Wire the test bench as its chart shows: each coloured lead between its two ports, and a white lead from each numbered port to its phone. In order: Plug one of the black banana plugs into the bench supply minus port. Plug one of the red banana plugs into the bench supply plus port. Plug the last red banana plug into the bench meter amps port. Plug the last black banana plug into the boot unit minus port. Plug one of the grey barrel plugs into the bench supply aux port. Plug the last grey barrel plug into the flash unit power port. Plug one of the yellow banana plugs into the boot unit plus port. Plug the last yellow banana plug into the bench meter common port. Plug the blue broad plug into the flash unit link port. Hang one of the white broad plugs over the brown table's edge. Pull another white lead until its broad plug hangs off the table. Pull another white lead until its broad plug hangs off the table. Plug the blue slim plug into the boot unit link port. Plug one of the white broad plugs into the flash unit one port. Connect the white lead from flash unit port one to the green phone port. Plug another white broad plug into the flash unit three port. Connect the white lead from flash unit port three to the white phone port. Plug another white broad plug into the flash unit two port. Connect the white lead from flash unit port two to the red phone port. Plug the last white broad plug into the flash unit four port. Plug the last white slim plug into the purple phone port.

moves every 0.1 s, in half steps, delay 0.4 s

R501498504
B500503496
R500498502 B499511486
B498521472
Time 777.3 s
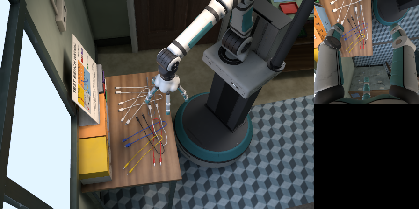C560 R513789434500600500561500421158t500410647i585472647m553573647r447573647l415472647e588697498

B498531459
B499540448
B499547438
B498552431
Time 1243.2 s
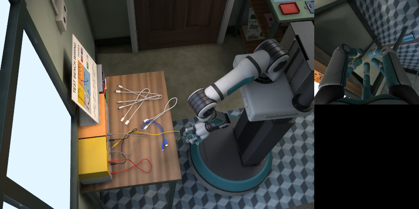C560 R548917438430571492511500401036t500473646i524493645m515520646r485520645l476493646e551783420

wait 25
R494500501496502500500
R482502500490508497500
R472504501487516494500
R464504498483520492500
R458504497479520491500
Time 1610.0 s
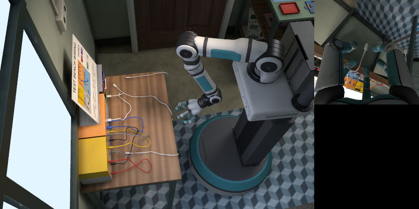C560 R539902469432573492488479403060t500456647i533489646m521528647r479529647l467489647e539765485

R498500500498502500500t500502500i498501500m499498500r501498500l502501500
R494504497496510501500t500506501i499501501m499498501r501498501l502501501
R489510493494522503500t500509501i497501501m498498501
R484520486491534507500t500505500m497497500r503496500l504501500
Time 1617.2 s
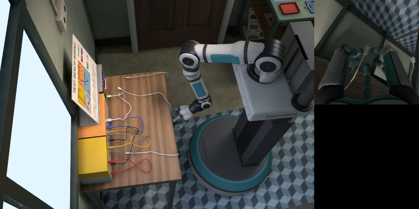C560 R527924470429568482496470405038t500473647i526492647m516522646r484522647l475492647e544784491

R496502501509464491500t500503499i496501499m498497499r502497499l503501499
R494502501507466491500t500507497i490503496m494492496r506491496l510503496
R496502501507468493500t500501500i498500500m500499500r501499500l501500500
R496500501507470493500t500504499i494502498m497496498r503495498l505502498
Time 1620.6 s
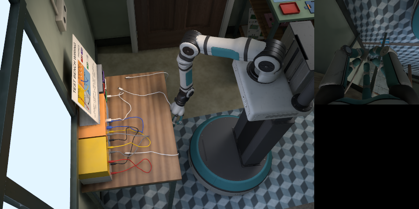C560 R523930470462582457556484419032t500476647i523493647m514520647r486519647l477493646e545777498

R494504499t500505500i495502500m497496500r503496500l505501500
R494504499t500505500i495502500m497496500r503496500l505502500
Rt500505500i495502500m497496500r503496500l505502500
Rt500505500i494502500m497496500r503496500l505502500
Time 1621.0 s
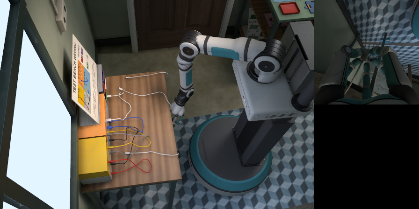C560 R522931470462582457556484419030t500477647i522493647m513519647r487518647l478493647e545778497

Rt500505500i494502500m497495500r503495500l505502500
Rt500505500i494502500m498497500r503495500l506502500
Rt500500499i498500499m500499499r504495499l501500499
Rt500499499r504495499
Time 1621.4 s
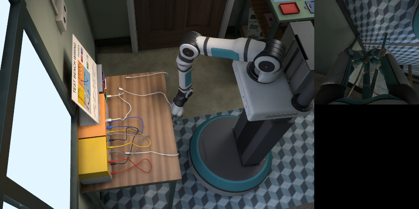C560 R521932470462582457556484419019t500483647i517495647m511515647r490514647l482494647e545778497

Rt500505497i493502496m495493496r503496497l507502496
Rt500511495i486505492m491488492r506492493l514505493
Rt500513494i484506491m490487492r507491492l516505492
Rt500511495m490487492r507490492
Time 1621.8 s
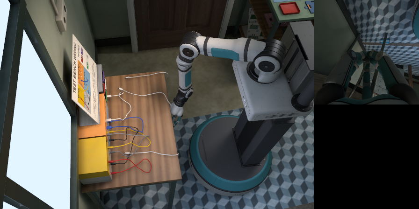C560 R521932470462582457556484419013t500486647i513496648m510514648r493509647l485495648e545778497

Rm490486491r507489492
Rr508488492l514505492
Ri486505492l515505492
Rt500510494m489485490r508487491
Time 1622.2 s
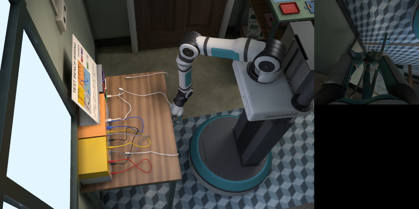C560 R521932470462582457556484419010t500488646i511496647m509513647r494509646l487496647e545778497

Ri486506491l515505491
R504496499t500511493i485506490m489484489l516506490
R514488500t500511494r509486490
R526476503m488484489
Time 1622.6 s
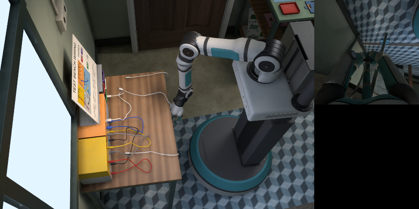C560 R521932470462582457556484419009t500488647i510496647m509512647r494509647l487496647e545778497

R548456506498502498500t500511494r509486489l517506490
R564434508499504494500t500512493i484507490m488483488r509485489
R554406505498516484500i483507489m487482487r510484488l518507489
R530386502498528471500t500513493l518507488
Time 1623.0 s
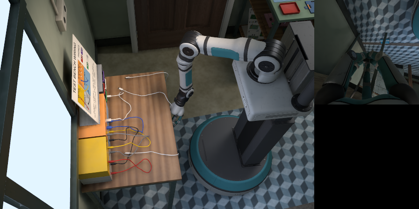C560 R523930470462582457556484419009t500488646i510496647m509512647r494509647l487496647e545777497

R510378497500536466500
R500376496502540466500
R496376498506546468500
R496376503508552471500
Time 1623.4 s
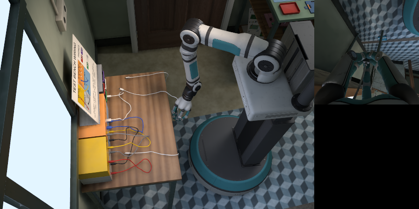C560 R534913472466585460547478414009t500488646i510497647m509512647r494509646l487496647e545763503

R495382509509558475500
R494392515511562479500
R496396518510568483500
R495398522510574487500
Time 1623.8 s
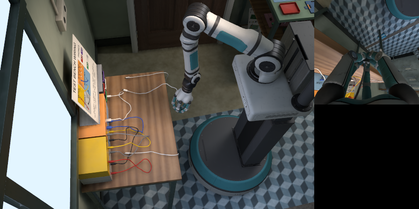C560 R534887472476593472511474404009t500489647i510497647m509512647r494509646l487496647e545731492

R497402524509574491500
R497406522509574495500i484508489
R495408522506574499500
R497412522506574501500
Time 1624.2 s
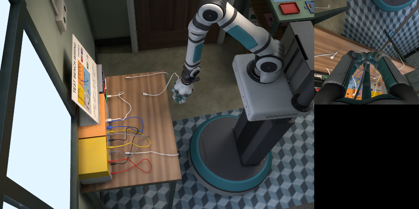C560 R533861477481598492455484412009t500489647i510497647m509512647r494509646l487496647e560699478

R497410522503576504500
R497404524501582508500
R497400526499588510500
R497400526497590512500
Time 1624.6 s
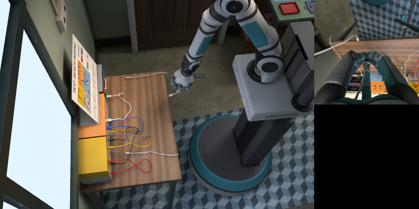C560 R532843481482598506418489444009t500489647i510497647m509512647r494509646l487496647e573687472

R497400528494592513500
R497400528492592515500
R497400528490594517500
R497400528486596516500i484509489m486483487r509483487l518508489
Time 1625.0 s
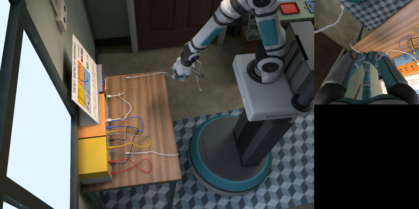C560 R531820487484597518402482511009t500489647i510497647m509512647r494509646l487496647e597674467

R497398528484596516500
R497398528484594516500
R496400530482594516500
R496400530478594515500
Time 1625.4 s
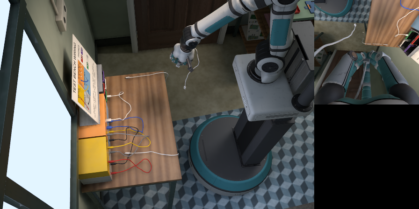C560 R531798493486597521437475574009t500489647i510497647m509512647r494509646l487496647e615670465

R496402530476594513500
R494408530474594513500
R489448525476582515500
R480524516483554522500
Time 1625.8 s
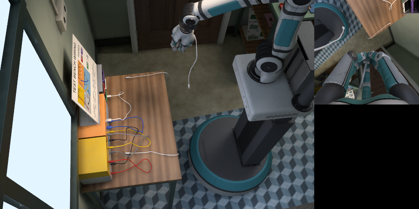C560 R530778498487598517496483598009t500489647i510497647m508513647r494509646l487496647e623670463

R471586506493528525500
R469614502501512524500
R470624498505504521500
R472626497508500519500
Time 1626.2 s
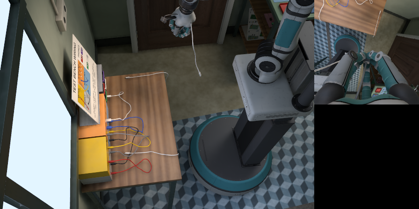C560 R528764503483598507557504582009t500489647i510497647m508513647r494509646l487496647e627670461

R470624494510498519500
R469624492510498517500
R464620483512496520500
R453614474511492522500
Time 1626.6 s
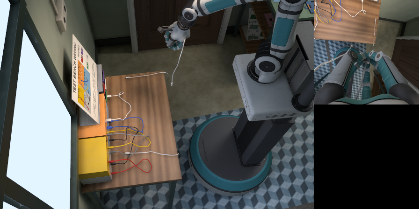C560 R519792503467594510563514576009t500489646i510497647m508513647r493509646l487496647e614670467

R442604463511490526500i485509490m486482486r510483487
R432592451508490531500
R425580442502488536500
R420568434493486539500
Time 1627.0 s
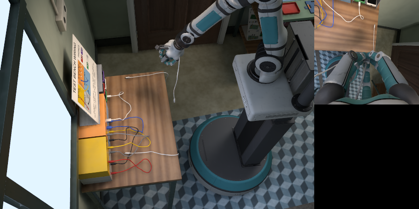C560 R512815501456589515560517578009t500489646i510497647m508513647r493509646l487496647e598674472

R416560429483486542500
R414556429476484543500l518509488
R416556431470484545500
R420554434466484546500
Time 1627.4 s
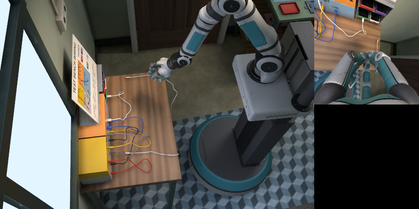C560 R495834491436576514550527582009t500489646i510497647m508513647r493509646l487496647e572688475

R421552438464482546500
R425550442465482542500
R430544451467482536500t500513492i481506487m487482487r511484488l520505487
R436534464478486528500
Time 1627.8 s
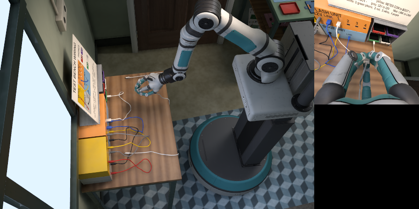C560 R476845476415553495530555578009t500489646i510497647m508513647r493509646l487497647e552709475

R440526476490492519500
R442520483494496513500
R443516487497498510500
R455512492
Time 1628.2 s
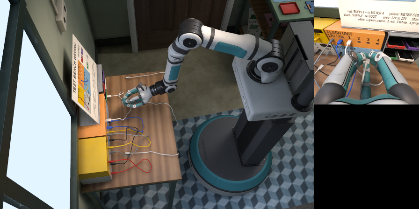C560 R458855464406524475504578563009t500489646i510497647m508512647r494509646l487496647e539737477

R470508496502500502500
R486504498
hold
hold
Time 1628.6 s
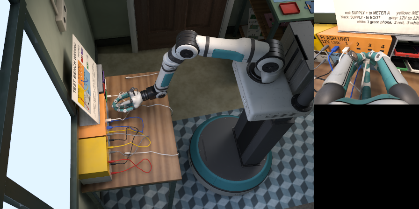C560 R445859461405515472495580559009t500489646i510497647m509512647r494509646l487496647e537752475

hold
hold
hold
hold
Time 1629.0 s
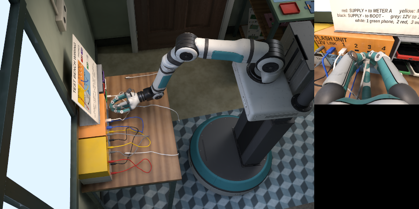C560 R442860461405515472495580560009t500489646i510497647m509512647r494509646l487496647e536755474

hold
hold
hold
hold
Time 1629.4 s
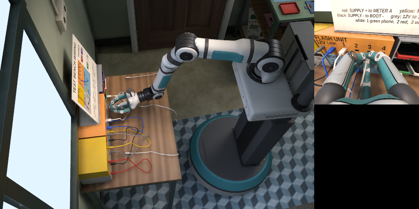C560 R442860461405515472495580560009t500489646i510497647m509512647r494509646l487496647e536755474

hold
hold
hold
hold
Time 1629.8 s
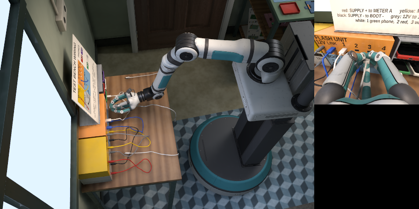C560 R442860461405515472495580560009t500489646i510497647m509512647r494509646l487496647e536755474

hold
hold
hold
hold
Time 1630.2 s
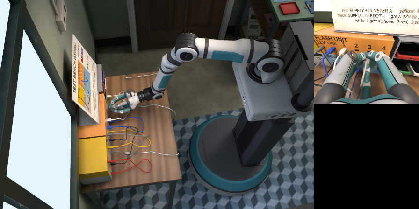C560 R442860461405515472495580560009t500489646i510497647m509512647r494509646l487496647e536755474

hold
hold
hold
hold
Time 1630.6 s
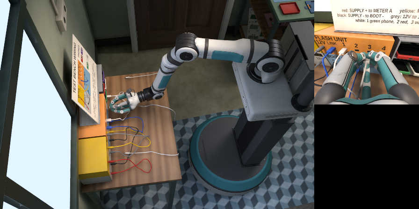C560 R442860461405515472495580560009t500489646i510497647m509512647r494509646l487496647e536755474

hold
R498498502497502506500
R492500501497502510500
R490500501499504510500
R490498501499504508500
R494498501499502506500
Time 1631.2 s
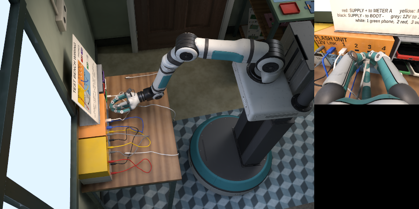C560 R442860461405515472495580560009t500489646i510497647m509512647r494509646l487496647e536755474

R494498501
R494498501
R490498499
R488498499
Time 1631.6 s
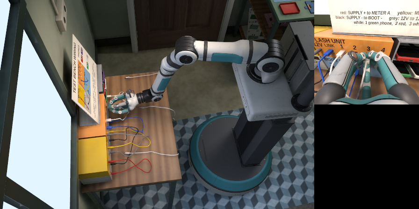C560 R440860461404508474491580559009t500489646i510497647m509512647r494509646l487496647e536760473

R486496498
R486496498
hold
hold
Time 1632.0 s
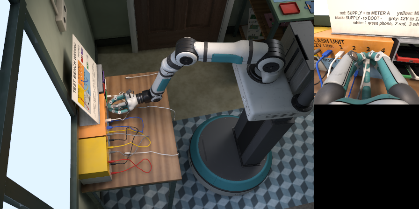C560 R439861461404507475490580559009t500489646i510497647m508512647r494509646l487496647e536761473

hold
R488494499
R484494498
R484494498
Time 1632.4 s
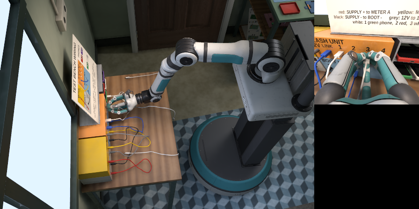C560 R439861461404507475491580559008t500490646i509497646m509512647r494509646l488496647e536762472

R482494500
hold
hold
hold
R490494499
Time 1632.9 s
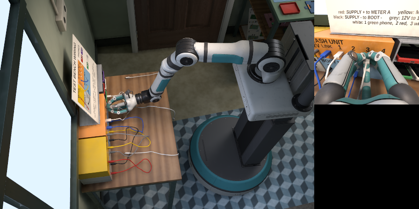C560 R438861461404507475491580559008t500490646i509496646m509512647r494509646l487496647e536762472

hold
R496494500
R502494500t500509495i486505492m490486491r509488492l515505492
R504496500t500503498i495502497m497495497r503496497l505502497
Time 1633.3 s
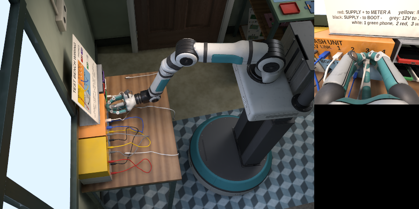C560 R437861461404507475490580559008t500490646i509496646m509512647r494509646l487496647e536762472

Rt500499500i500499500m501500500r500500499l499500500
Rr499500500
Ri500500499m500500499r500500499
Rt500500499i501500499m500500499r500500499l500500499
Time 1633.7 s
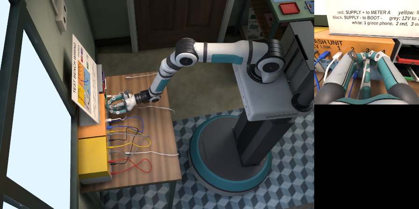C560 R437861461404507475490580559009t500489646i509497647m509512647r494509646l487496647e536762472

Rt500498499i502499499m501502499r499502499l498499499
Rt500494500i507498500m504505499r496506500l494498499
Rt500491501i509497500m505507499r494508500l491497500
Rm503504499r495506500l494498500
Rt500496500m501501500r498503500l498499500
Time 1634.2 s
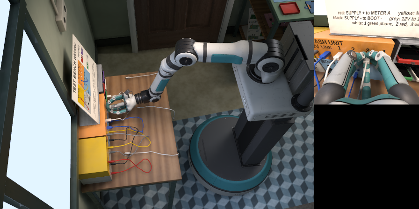C560 R437861460404507475490580559013t500487646i511496647m510514648r492511647l485496647e536762472

Rm499499500
R504496502t500498499i502500500m500500501r499501500l499500500
R515492506t500495500i505499500m502503500r497504500l496499500
R529488512t500498500i502500500m501501500r499502500l498499500
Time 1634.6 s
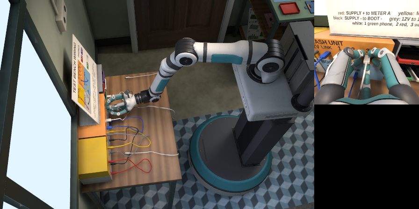C560 R437860460404507475490580559028t500479647i518494646m514519646r488517646l479493646e536762472

R542482519500500498500t500496500i505498500m502503500r497504500l496498500
R549476524501500494500t500494500i506498500m504505500r496505500l494498500
R555466529499500488500t500490500i509497500m506508500r494508500l491497500
R559460531500500482500t500489500i511496500m507509500r493509500l489497500
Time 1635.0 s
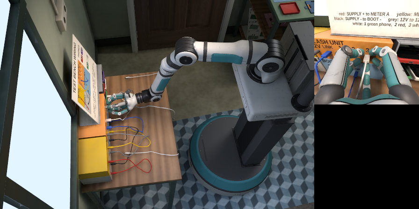C560 R440860461404507475490580559033t500476646i523493646m514520647r486520646l477493646e536761473

R560454534501500478500t500489500i511496500m507509500r494509500l489497500
R562454534503498478500t500493500
R565458532510498481500
R569468527524494485500
